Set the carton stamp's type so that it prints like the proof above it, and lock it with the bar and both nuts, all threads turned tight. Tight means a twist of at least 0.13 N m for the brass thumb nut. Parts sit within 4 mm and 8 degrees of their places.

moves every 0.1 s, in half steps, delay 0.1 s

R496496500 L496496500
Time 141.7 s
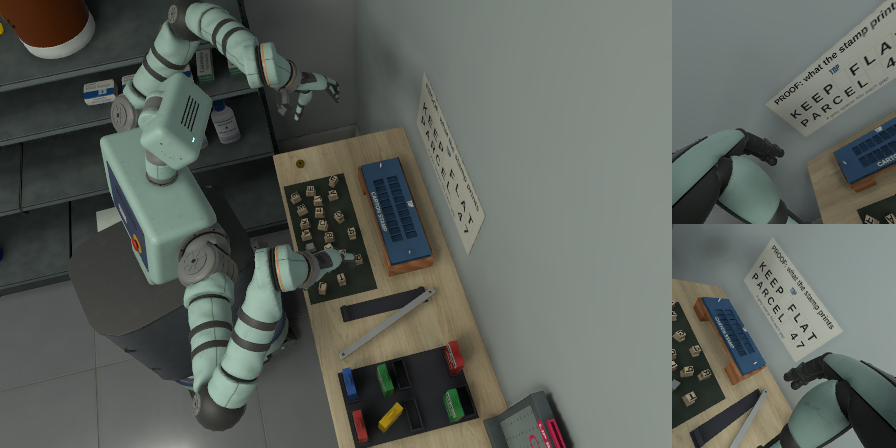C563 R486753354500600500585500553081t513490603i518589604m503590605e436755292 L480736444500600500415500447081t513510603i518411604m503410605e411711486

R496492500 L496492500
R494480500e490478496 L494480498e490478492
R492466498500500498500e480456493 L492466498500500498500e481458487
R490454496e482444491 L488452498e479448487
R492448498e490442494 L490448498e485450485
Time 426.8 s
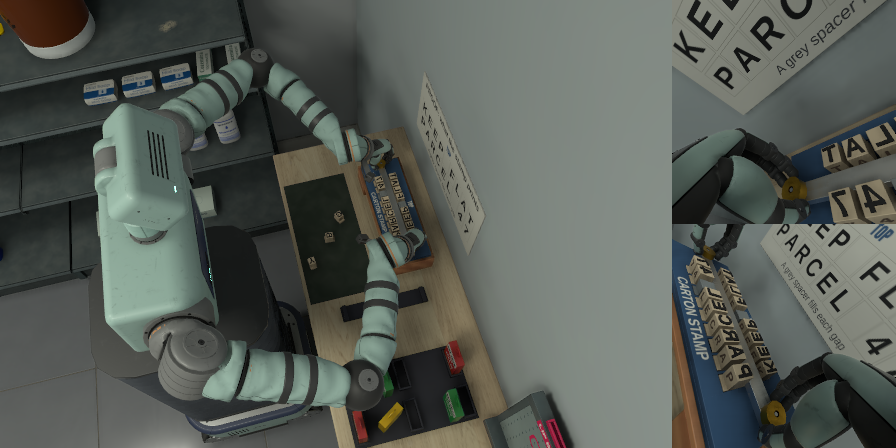C563 R534809391505600505574493567021t512520604i520553606m506554605e499758300 L518808455505600505426507433020t513479605i520447606m506446606e441745482

R497498497500504500500t501511498i499496498m499497498 L498496500500504500500t501488497i499506498m500506497
R497496497500510500500t502520495i499493497m499494497 L497496497500510500500t502478493i498509496m499508495
R496496499500520500500t503524492i498489496m499490495 L497496497500520500500t502476492i498510496m499509496
R498496500500532500500 L499496498500532500500i498511496m499510496e484486513
R498496500500542498500i498487496m500489496 L498496500500540500500i498512496
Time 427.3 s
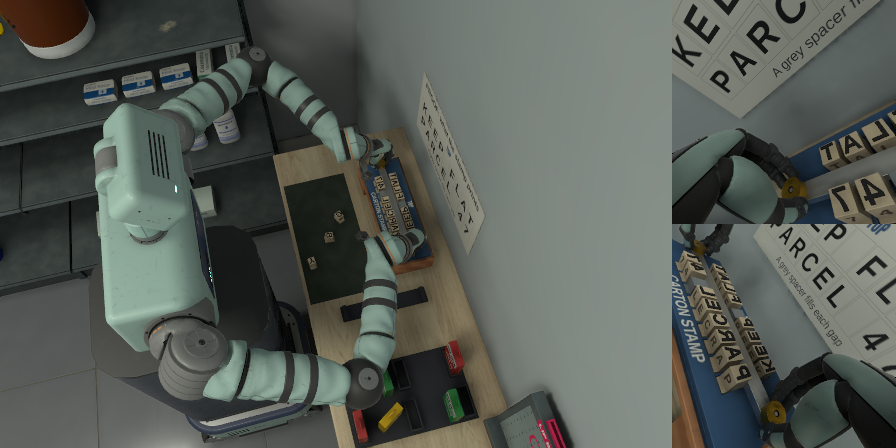C563 R533809391505600504581493558017t512523604i520552605m505553605e499760303 L518809455506600504419507442016t514476604i520448605m505447605e439743484

R500496500500546498500i498488496 L498496500500546500500
R500496500500546500500m500488495 L499496498500548500500t499479492
R500496498500546500500t507522493i498490496e494512542 L499496498500548500500
R499496496500548500500 L499496496500546500500t495479493i498514495
R499496496500548500500 L497496495500546500500
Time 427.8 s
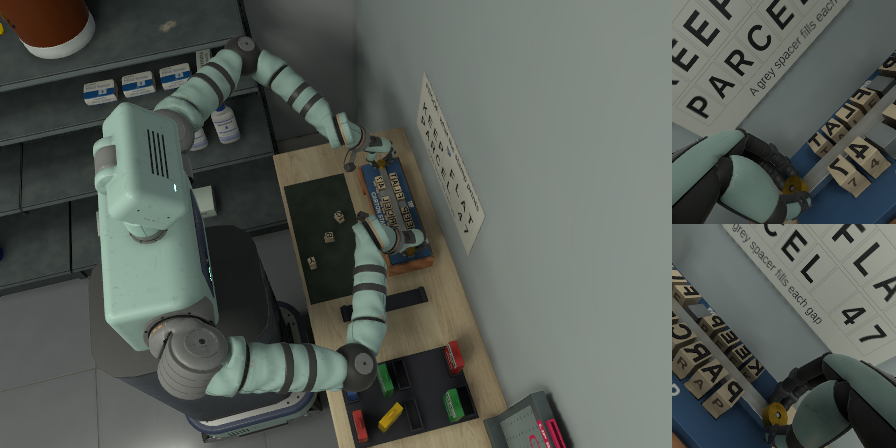C563 R534809391507600502598493519015t506523604i521549605m507553605e496765312 L518809455507600502402507482015t519475604i520447606m504449604e433739488

R499496496500546500500t512522493 L497496497500548500500t492480493
R499496496500544498500t515522493m498487494 L497496495500546500500t490480493e504468501
R499496496499538498500 L497496495500538500500t487481493
R500496494498528500500t519522493i498494498 L499496496500526500500
R500496494500516500500t521523492m497486493 L500494494500516500500t483481493m501506498
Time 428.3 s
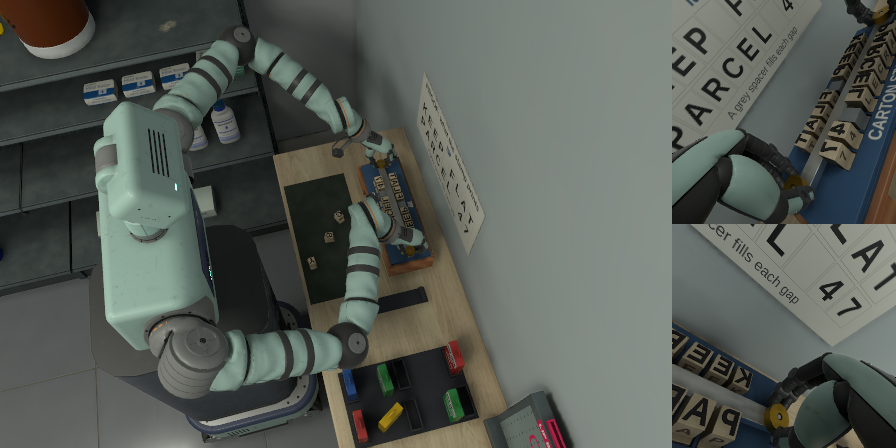C563 R534809391507600499598493483014t502524603i521547604m507553605e493768321 L518809456507600499402507517012t524474604i520447606m504451604e432733489

L498494493
Rt521523492i497492497m498487494
R499494498500502500500
hold
hold
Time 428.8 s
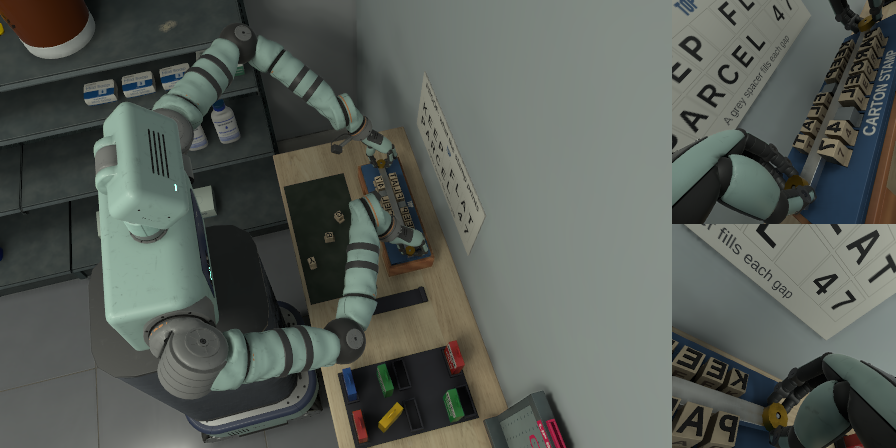C563 R534809391507600498597493477013t502524603i520548605m505552605e492768323 L518809456507600499403507523013t523475604i519448606m504451605e433731488

hold
Rt514518495i498493497m500491496 Lt490484495i499510497m501504498
Rt506506499i499498499m500497499 Lt495495499i500503499m500501499
Rt500499500i500501500m500501500 Lt500501500i500499500m500499500
R499494496500500500500t501498500i500502500 L496494493500500500500t499501500i500499500m500498500
R497494495500488500500t502498500i500503500m500501499 L498494493500488500500t499502500i500498500m500497500
R497494495500470500500t502498500i500503500m500502500e518484469 L498496493500468500500t498503500i500498500m500496500
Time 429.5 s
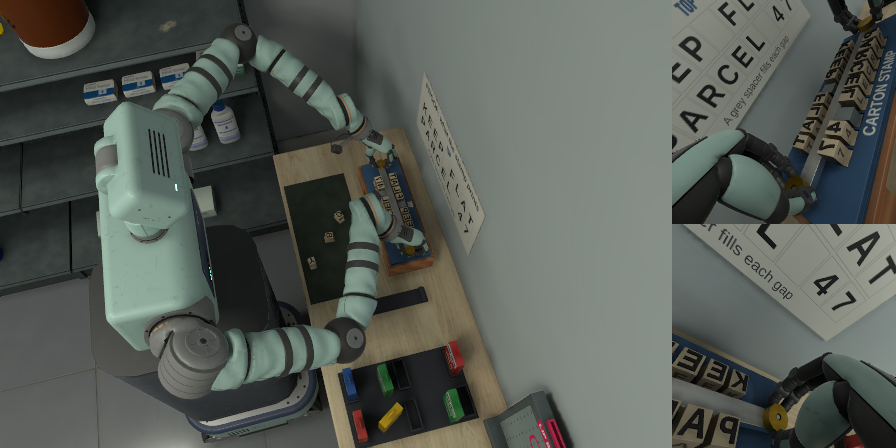C563 R534809391507600498597493479017t500522603i521550605m505554605e492768322 L518808456507600498403507522016t525476604i520446606m504450605e433732488

R499494496502442500500t504495501i500508500m500506500 L497496495502442500500t497506500i500494499m500491500
R499496496502418500500t507492501i500512500m500508500 L499494496502418500500t493508500i500492499m501487500
R497496495500408500500t508494501i500510500m500507500 L500494498500406498500t492505501m501488501
R499496496500410500500t507498501i500506501e519462433 L500494498500408498500t493503500i500496500m501495500e545532470
R499494498502430500500 L500494500502430499500t495501500m501500500
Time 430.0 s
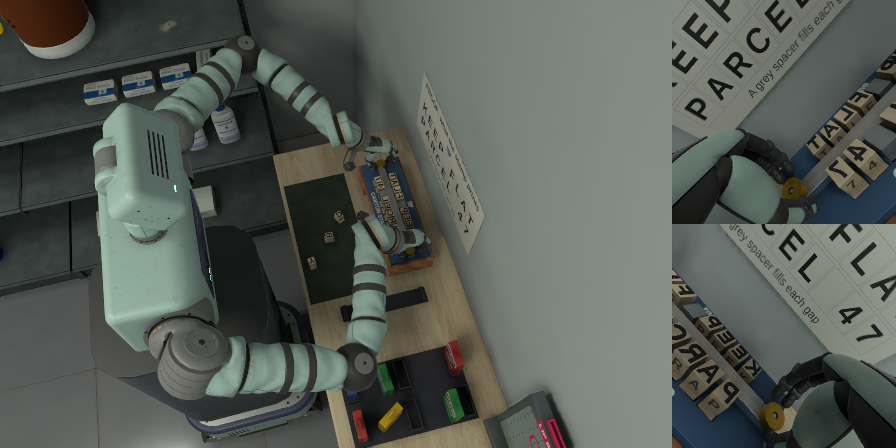C563 R534809391507600502590493542034t508515604i521562605m505562605e499760304 L518808455506600502409506458034t517484604i520438605m504436605e438741485

R499494498502454500500t503501500 L500492500504454499500t497500500
R499496498502478500500t502501500i499500500 L498494500502476499500t498500500
hold
hold
R498498500500500500500
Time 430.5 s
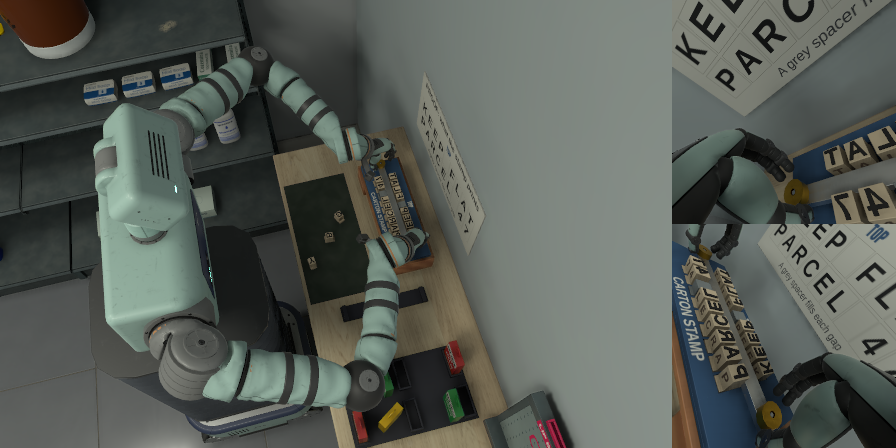C563 R534808391506600505574492566034t512516604i520563605m505563605e500758300 L518808455505600505426507434034t513484604i520437605m505437605e441743482

Rt500502500i500497500m500498500 Lt499497500i500502500m500502500
R496498499t500504500i500495500m500495500 L497498497t499495500i500504500m500504500
R492500500i500495500 L496500499i500504500
Rt500504500i500495500m500495500 Lt500496500i500504500m500504500
Ri500495500m500495500 Lt500496500i500504500m500504500
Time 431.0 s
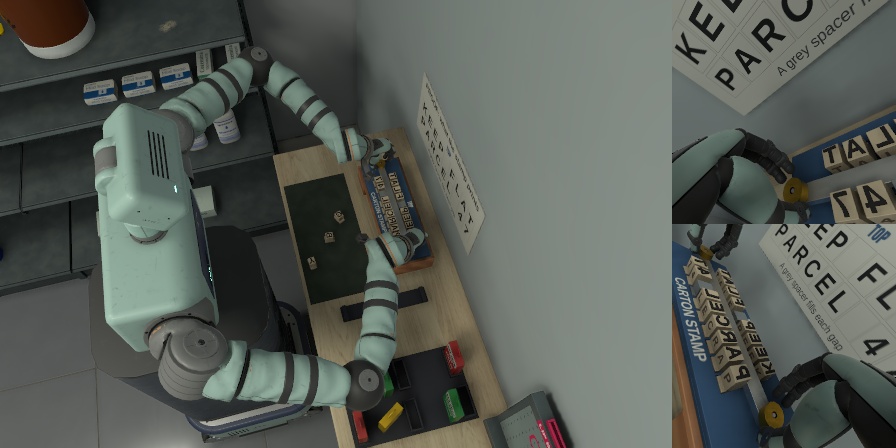C563 R533809391506600505574492566026t512519604i520558605m505558605e499758300 L518808455505600505426507434027t512480604i520441605m505441605e441743482

Rt500503500i500495500m500495500 Lt500501500i500504500m500504500
Rt500503500i500495500m500495500 Li500504500m500504500
Rt500499500i500494500m501500500 Li500504500m500504500
Rt500503499i500498499m500498499 Li500504500m500504500
R499496498500506502500t501512497i499495498m500495498 L499496498500506500500i500505500m500504500
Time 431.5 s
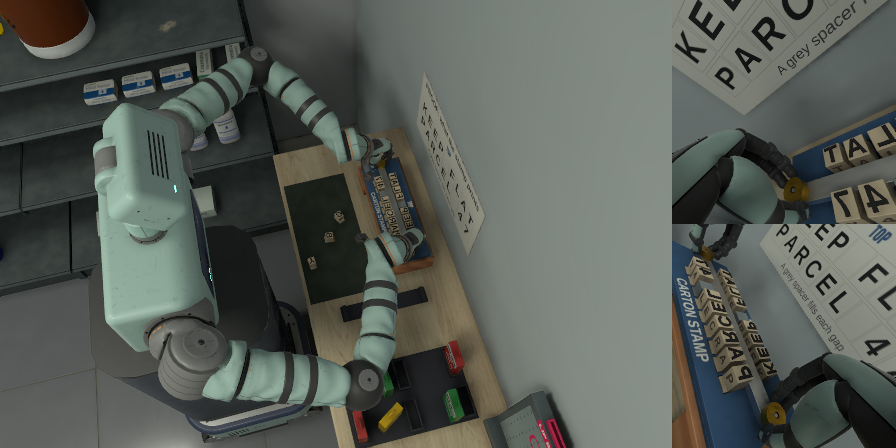C563 R533809391506600505574492566020t512520604i520552606m505554605e499758300 L518808455505600505426507434022t512481604i520446605m505447605e441743482

R499496498500514500500t502517495i499494497m499492497 L497496497500514500500t501495499i500502499m500501499
R498496500500526500500i499493498 L497496497500526500500t501486497i499505498m500505498
R498496500500538500500i499493498 L497496497500538500500t502478494i499509497m500508496
R499496498500544500500t502516496i499493498m500492497 L499496498500544500500t502478493i498511496m499510496
R499496498500546500500t503518495i498492497m500491496 L499496498500546500500t501479493i498512496m499511496
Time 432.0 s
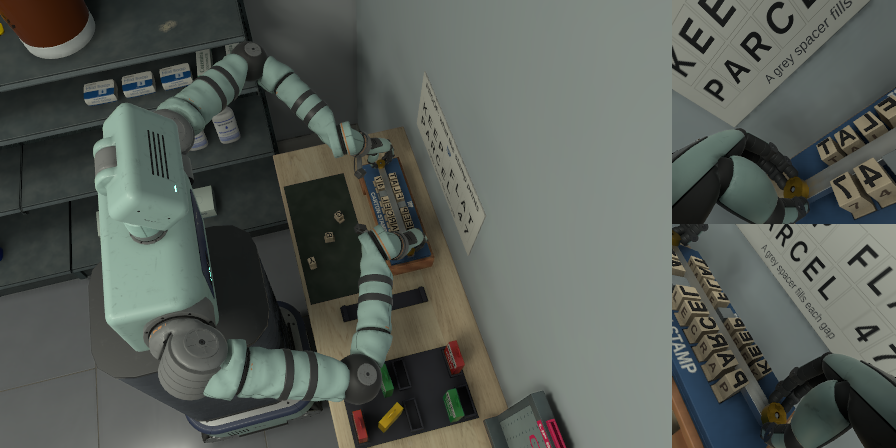C563 R533809391506600503590493544017t510523604i520551605m505554605e498761305 L517808455506600503410507456017t515476604i520447605m505448605e436741485

R500496498500548498500t505520494i498491497m500489496e494512542 L499496498500548500500i498513496
R500496498499548498500t507521493i498491497m500488495 L499496498500548500500t498479493e485478511
R500496498498546500500t509521493 L499496496500546500500t496479493
R501496496500546500500t511521493 L499496496500546500500
R499496496500546500500 L500496494500546500500t491480493i498514495
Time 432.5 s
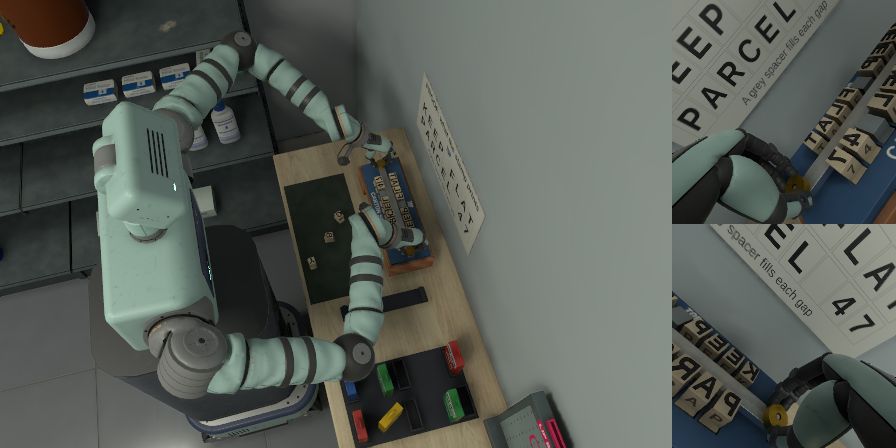C563 R533809391507600500600493502015t505523603i520548604m507554605e495765316 L518808456507600501400507499015t521476604i520446606m504451604e432736488

R500496494500544500500t515522493i498494498m498487494 L498496493500544500500
R500496494500532498500t514524492i498493497m498484493 L498496491500534500500t487480492m501505497
R500496492500520498500 L498496491500520500500
R498496491500512500500t516524492i499494498m498483493 L498496491500510500500t485480492i499516494
hold
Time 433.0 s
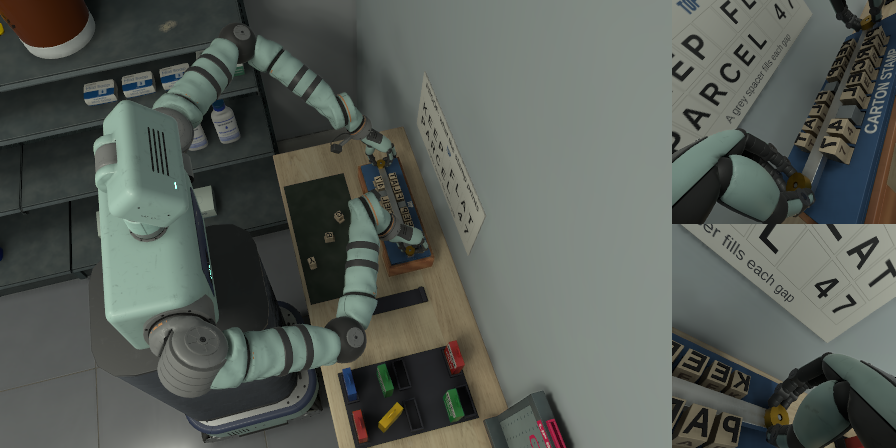C563 R533809392507600498597493477014t506524603i520547604m508555606e492768324 L518808456507600499403507523014t522475604i519445606m504453604e432732489

hold
Rt518523491m496481491
Rt513518495i498495498m497485494 Lt491484495i499512497m501502499
Rt505506499i499498499m499495498 Lt495495499i500504499m500501500
Rt499500500i500501500m503500500 Lt500501500i500499500m500499500
Rt500499500i500501500m502501500 Lt499501500i500499500m500498500
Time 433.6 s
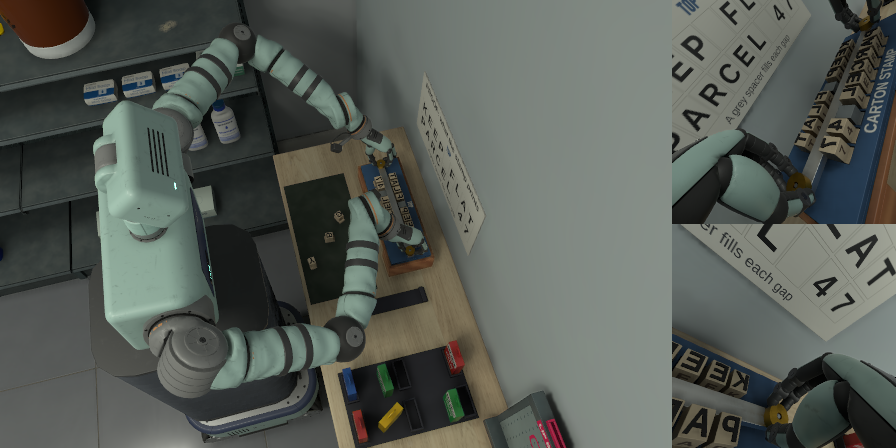C563 R533809392507600498597493476015t505524604i521547604m507556606e492768324 L518808456507600499403507524014t523476604i520445606m504453604e432732489

Rt501498500i500502500m501502500 Lt498502500i500498500m500497500
Rt502498500i500503500m501502500 Lt498502500i500498500m500496500
Rt503495500i500509500m500505499 Lt496506500i500495499m500491500
Rt505492501i501515501m499507499 Lt493509500i500494499m501485501
Rt505495501i498516500m498505499 Lt492506500m502485501
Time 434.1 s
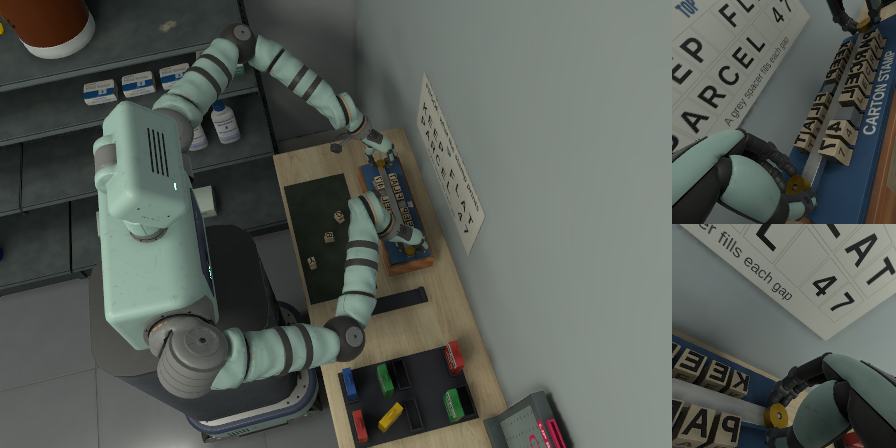C563 R533809391507600498597493475024t506520604i521553604m508560606e492768324 L518808456507600499403507525024t521481604i520441605m503447604e433732488

Rt505497500i498508500m498502499 Lt494502500i500497500m502492501
Rt503500500i498502500 Lt496499500m501499500
Rt502500500i500498501m499499500 Lm500501500
hold
Ri500499500
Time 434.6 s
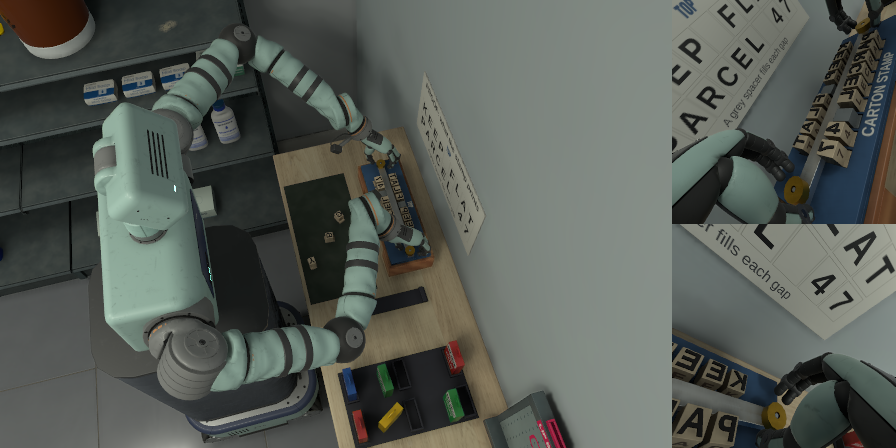C563 R533809391507600498597493476035t512516604i520563605m506563605e492768324 L518808456507600499403507524035t514484604i520437605m505437605e433732488

Lt499500500
hold
hold
R499496498500484500500 L497496497500486500500
R499496498500466500500e521484464 L497496495500466500500
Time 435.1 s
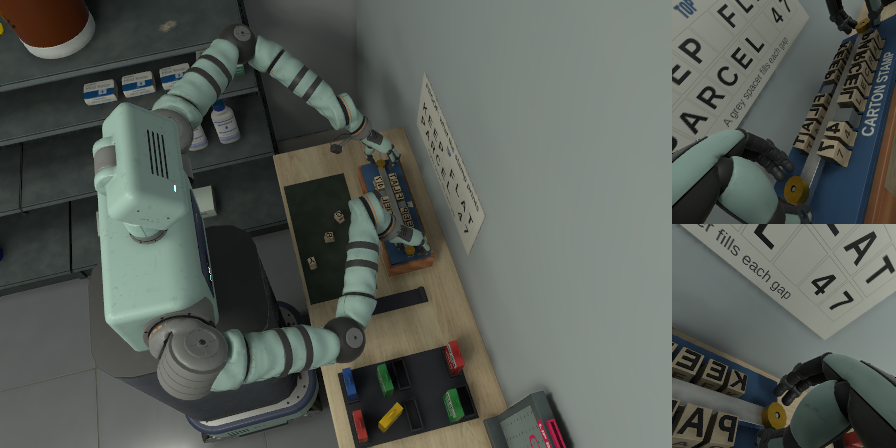C563 R533808391507600498598493480034t512516604i520563605m506563605e492768322 L517808456507600499402507520034t513484604i520437605m505437605e432732489

R499496496500442500500 L499496496500440500500
R500498494500418500500 L499496496500418500500e517536488
R498496493502408500500 L501492496502408499500
R498494493502410500500 L501492496502410499500
R499494496502430500500 L499494496502432499500
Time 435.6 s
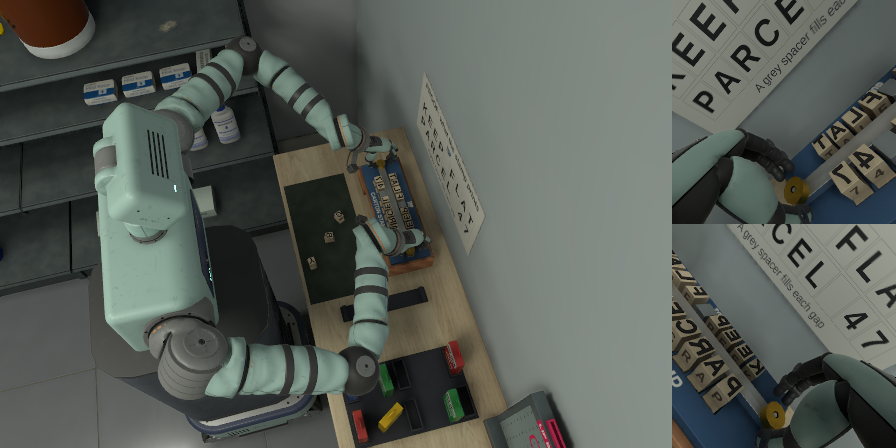C563 R533808390506600503587493550034t512516604i520563605m506563605e499760304 L518808455506600503413507450034t513484604i520437605m505437605e437741485

R498494500502454500500 L499496498502456499500
R498496500502478500500 L498498500502478500500
hold
hold
R499496498500500500500 L499496498500500500500
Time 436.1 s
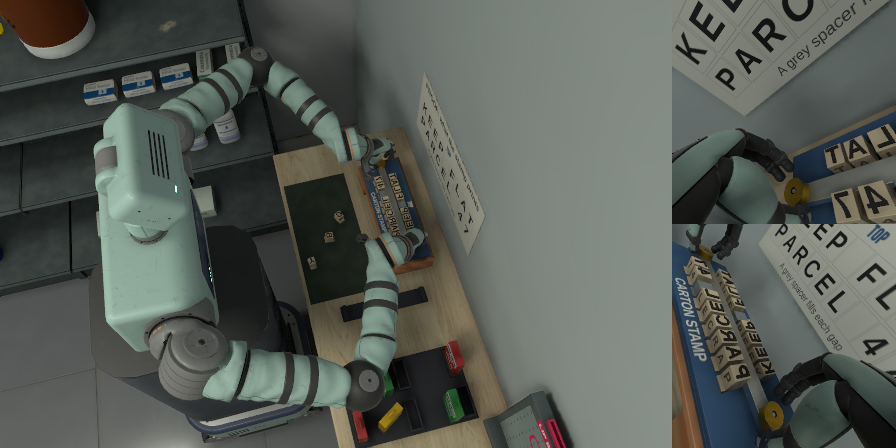C563 R533808391505600505574492566034t512516604i520563605m506563605e499758300 L518808455505600505425507434034t513484604i520437605m505437605e441744482

L499496498
R498498500t500503500i500498500m500497500 Lt500498500i500502500m500502500
R496500501t500505500i500496500m500495500 L496500499t500496500i500504500m500504500
R496502501i500496500m500495500 L496502501i500504500
R496502501t500504500i500496500m500495500 Lt500496500i500505500m500504500
Rt500504500i500496500m500495500 Lt500497500i500504500m500504500
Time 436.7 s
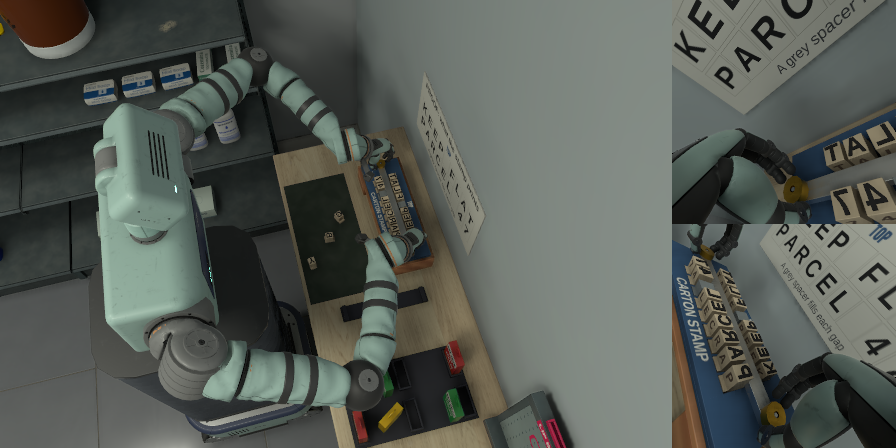C563 R533809391505600505574493566025t512520604i520559605m506558605e499758300 L517808456505600505425507434027t513480604i520441605m505441605e441744482

Rt500499500i500496500m500495500 Lt500497500i500504500m500504500
Ri500496500m500495500 Lt500497500i500505500m500504500
Ri500496500m500499500 Lt500501500m500504500
Ri500495500 Li500501500m500504500
R499496498500506500500i500495500 L498496500500506500500i500499500m500504501
R497496497500514500500t501507499i500498499m500495498 L497496497500514500500m500504500
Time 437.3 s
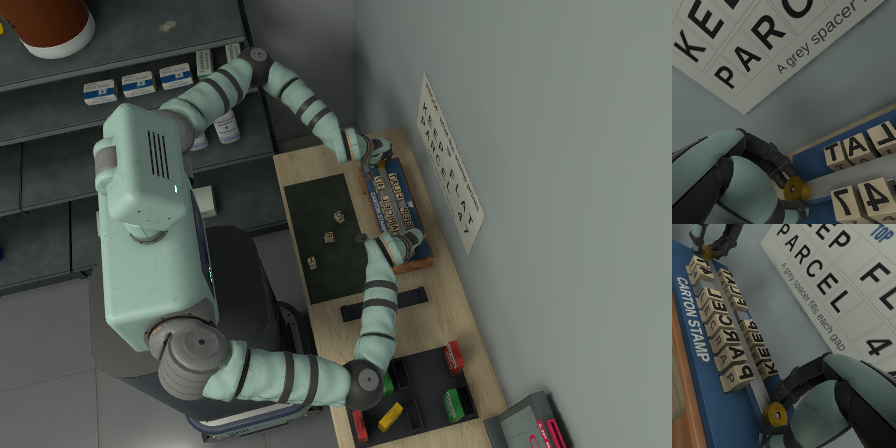C563 R533809391505600505575493566022t512519604i520553606m506554606e499759301 L517808456505600505425507434021t513480604i520446605m505447605e441744483

R496496499500526500500t501512497i499496498m499493497 L497498497500526500500t500492499i499505499m500502499e487488511
R498496500500538500500t501512497i499496498m499493497e498508526 L498498500500538500500t501487497i499508498m500504497
R498496500500544500500t502513497i499495498m499492497 L499496498500544500500t501489498i499507498m500503498
R498496500500546500500t503514496i499494498m500490496 L498496500500546500500t501489497i499507498m500504498
R500496498500546500500t504517496i499494498m500489496 L498496500498546500500t500487496i499508497m500505498
